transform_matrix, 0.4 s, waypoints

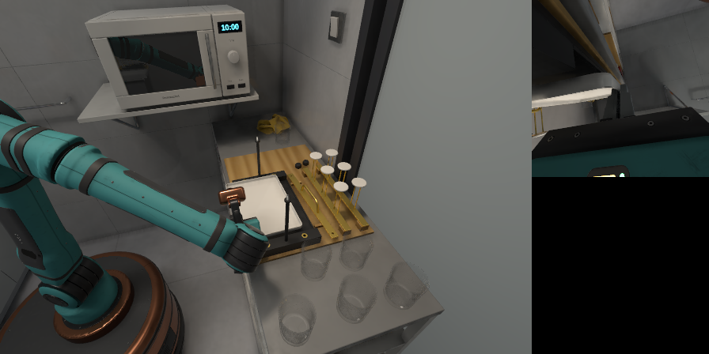R 584 -248 848, 22 80 -56, -97 26 -1, 2. Base. Camera 421 -724 1420, 39 67 -63, 85 -52 -3
matrix: -0.141 -0.966 0.217 0.584 -0.545 0.258 0.798 -0.248 -0.827 -0.006 -0.563 0.848; gripper: 0.002
base: 0.000 0.000 0.000

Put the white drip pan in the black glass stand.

matrix: -0.127 -0.967 0.221 0.618 -0.544 0.255 0.799 -0.256 -0.829 -0.019 -0.559 0.823; gripper: 0.000
